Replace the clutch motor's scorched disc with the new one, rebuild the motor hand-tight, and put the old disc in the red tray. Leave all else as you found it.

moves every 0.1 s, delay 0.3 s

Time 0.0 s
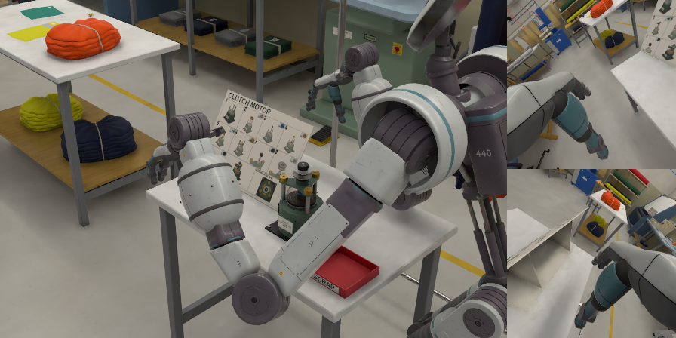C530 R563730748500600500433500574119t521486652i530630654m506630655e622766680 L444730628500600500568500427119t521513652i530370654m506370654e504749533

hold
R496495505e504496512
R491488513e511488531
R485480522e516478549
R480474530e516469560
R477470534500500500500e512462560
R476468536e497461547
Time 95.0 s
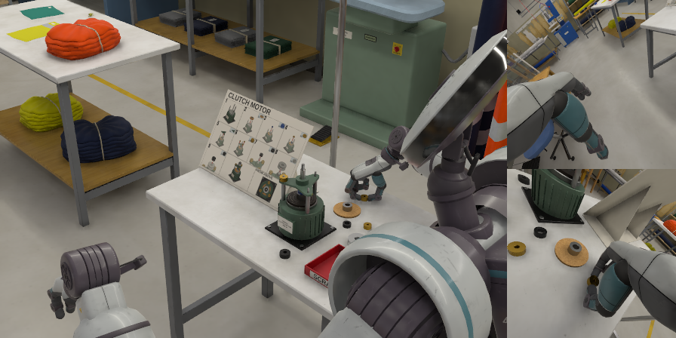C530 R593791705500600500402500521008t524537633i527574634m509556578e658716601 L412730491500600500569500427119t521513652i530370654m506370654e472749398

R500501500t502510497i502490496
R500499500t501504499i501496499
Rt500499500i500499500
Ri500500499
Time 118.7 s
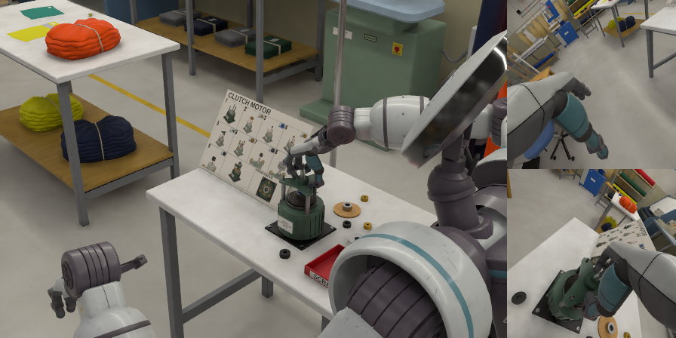C530 R537747662500600500433500574030t524522635i524593636m509554592e665675611 L412730492500600500569500427119t521513652i530370654m506370654e472749398

R500502500t500505498i501495499
Rt500505499
Ri501495500
Rt500503500i500495500
Rt500504500i500495500
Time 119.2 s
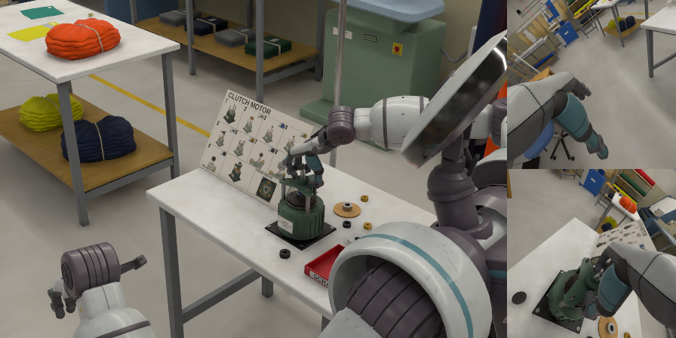C530 R537747662500600500432500574028t524524633i525592635m509554592e665675611 L412730491500600500569500427119t521513652i530370654m506370654e472749398

Rt500499500i500499500
R500501500t501503499i501496499m500500499
Rt501509497i501491497m500500496
Rt501513496i502487495
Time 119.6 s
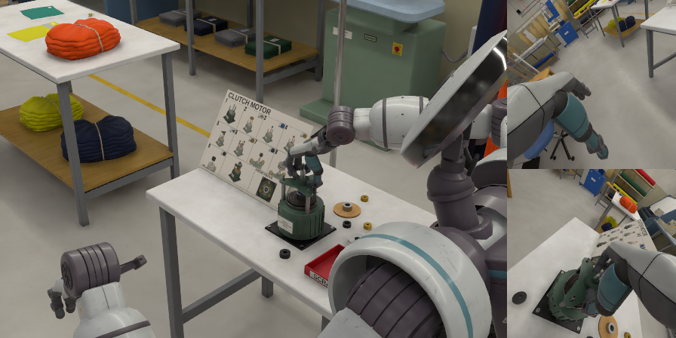C530 R537747662500600500432500574021t524528634i525586635m509554592e664675611 L412730491500600500569500427119t521513652i530370654m506370654e472749398

Rm500500496
R500499500t501514496i502486495m500500496
R500495500m500500496
R500488500t501513496m500500496
R500479500t501511497i502488496m500500496
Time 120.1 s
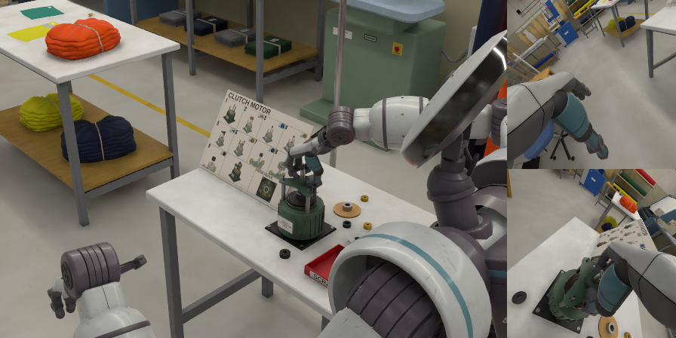C530 R537747662500600500432500574018t524530633i526584634m509554588e664675611 L412730492500600500569500427119t521513652i530370654m506370654e472749398

R500473500t501510497i502489496m500500496
R500470499t501509497i502490497m500500496
R500471499t501510496i502489496m500501497e500488501
R500472500t501511496i502487495
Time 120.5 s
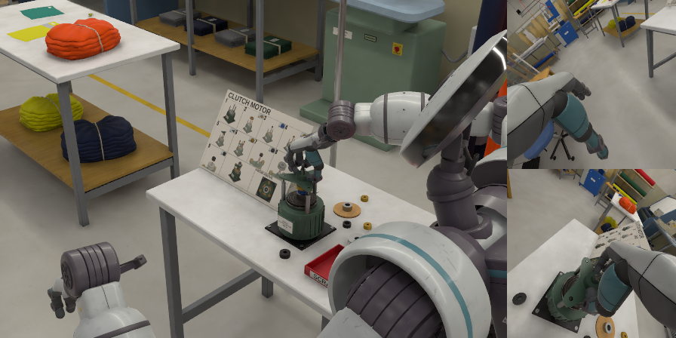C530 R537741663500600500433500574018t524530633i525585635m509554582e665674611 L412730492500600500569500427119t521513652i530370654m506370654e472749398

R500474500t501513495i502486494m500501499
R500483500
hold
Rt501512496
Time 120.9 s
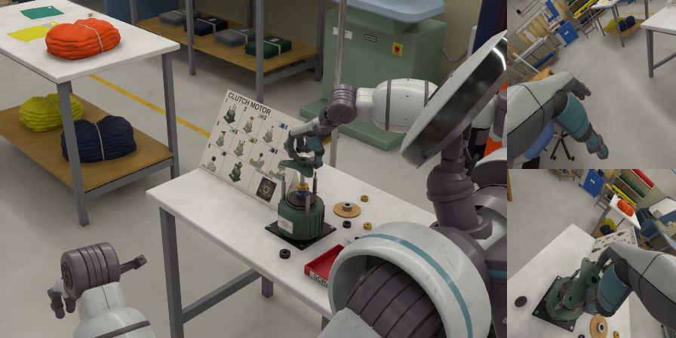C530 R537730662500600500432500574019t524531633i525585635m509555579e666670611 L412730492500600500569500427119t521513652i530370654m506370654e472749398

hold
R497500501
R485499504500503500500
R470499509500508500500
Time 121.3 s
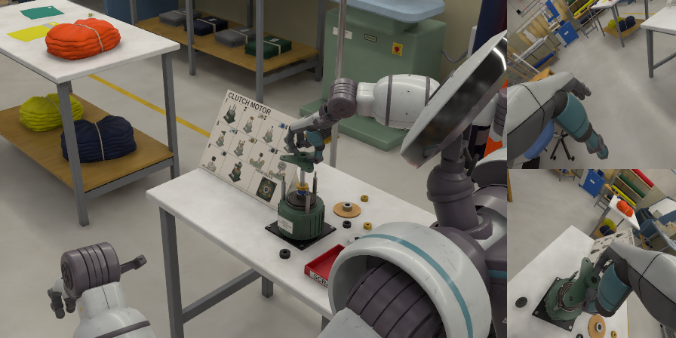C530 R537727662500600500432500574019t524531633i525585635m509555579e666669612 L412730492500600500569500427119t521513652i530370654m506370654e472749398

R452500514500512500500e447501513
R440502518501515500500e433501513
R436507519501517500500e425503510
R438516518501519499500e421508505
